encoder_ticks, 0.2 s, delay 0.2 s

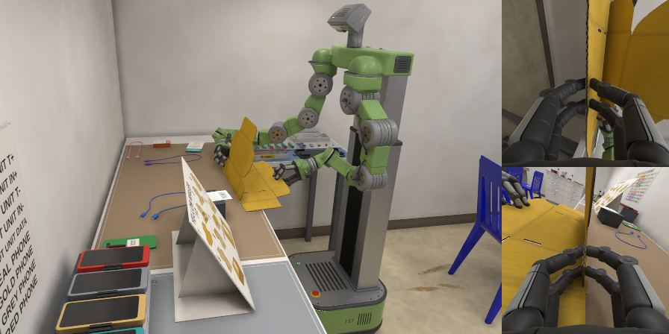R joints 24 15 30 43 133 -144 28, 538 -154 841, 3 97 -22, 93 5 36, 0, tips 19 -6 143, 18 6 142, -18 4 143, -18 -9 145. L joints -84 -56 46 102 -36 -101 -63, 334 20 816, 93 -1 -37, 37 0 93, 0, tips 19 11 144, 18 -1 144, -18 -1 143, -18 12 145. Torso joints 615. Base. Camera 780 1527 1464, -20 -91 -35, -98 20 3
2322,2220,2389,2535,3558,405,2369,0,19,-6,143,18,6,142,-18,4,143,-18,-9,145,1096,1415,2573,3205,1634,894,1334,0,19,11,144,18,-1,144,-18,-1,143,-18,12,145,615,0,0,2048

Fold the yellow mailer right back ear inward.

2297,2260,2388,2533,3564,308,2273,0,19,8,135,18,-18,128,-18,-18,130,-18,24,122,1099,1413,2576,3207,1639,892,1325,0,19,-9,133,18,29,122,-18,25,124,-18,-18,128,615,0,0,2048
